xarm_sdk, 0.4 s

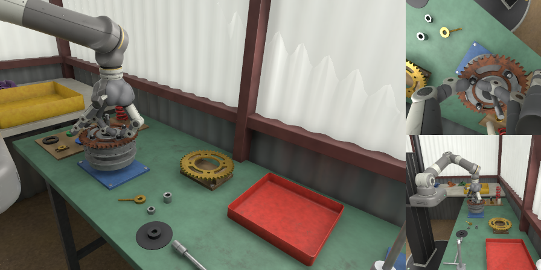R 438 116 882, 0 -1 -100, -62 79 -1, 14, tips 0 -20 158, 30 124 158, 0 17 161, -30 123 158. Base. Camera 140 -581 1243, 61 66 -44, 75 -66 5
arm.set_servo_cartesian([438.3, 115.5, 882.0, -179.5, -0.2, -142.0])
arm.set_gripper_position(76)
arm.move_thumb(0.0, -19.6, 157.9)
arm.move_index(30.3, 124.0, 157.7)
arm.move_middle(0.0, 17.3, 160.7)
arm.move_ring(-30.3, 123.2, 158.4)
base.move(0.0, 0.0, 0.0)

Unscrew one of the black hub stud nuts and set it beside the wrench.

arm.set_servo_cartesian([438.2, 115.1, 881.9, -179.6, -0.2, -142.4])
arm.set_gripper_position(37)
arm.move_thumb(0.0, -14.6, 157.9)
arm.move_index(30.3, 124.6, 157.6)
arm.move_middle(0.0, 11.3, 159.7)
arm.move_ring(-30.3, 125.2, 156.7)
base.move(0.2, 0.0, 0.0)
